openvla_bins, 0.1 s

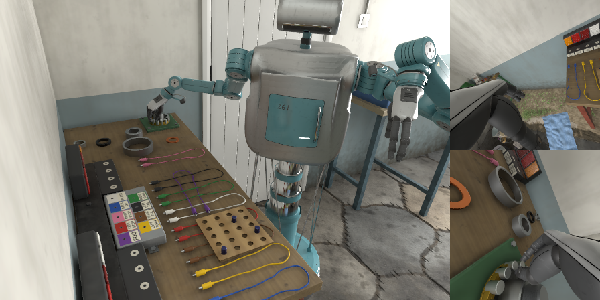R -362 -156 1666, -26 69 68, -79 25 -56, 3, tips 14 34 124, 16 60 125, 6 45 63. L 403 -15 798, -3 87 49, 30 -46 84, 96, tips 15 12 123, 21 -106 124, 4 -106 125. Base. Camera 1578, 3 -87 -49

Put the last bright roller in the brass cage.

128 128 128 128 128 128 0 128 126 128 127 131 129 128 128 128 128 128 128 128 128 128 255 128 128 128 128 128 128 128 128 128 128 128 128
